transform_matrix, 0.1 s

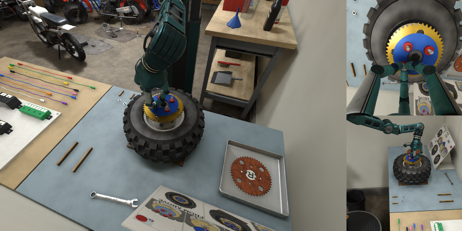R 595 30 218, 0 0 -100, 48 88 0, 8, tips 0 -12 152, 11 6 153, -11 6 151. Base. Camera 961 175 615, -63 -13 -77, -22 98 1
matrix: -0.877 0.481 -0.001 0.595 0.481 0.877 0.001 0.030 0.002 0.001 -1.000 0.218; gripper: 0.008; thumb: 0.000 -0.012 0.152; index: 0.011 0.006 0.153; middle: -0.011 0.006 0.151
base: 0.000 0.000 0.000

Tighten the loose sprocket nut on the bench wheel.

matrix: -0.941 0.338 -0.002 0.597 0.338 0.941 0.001 0.030 0.002 0.000 -1.000 0.218; gripper: 0.009; thumb: 0.000 -0.013 0.152; index: 0.011 0.006 0.152; middle: -0.012 0.007 0.151
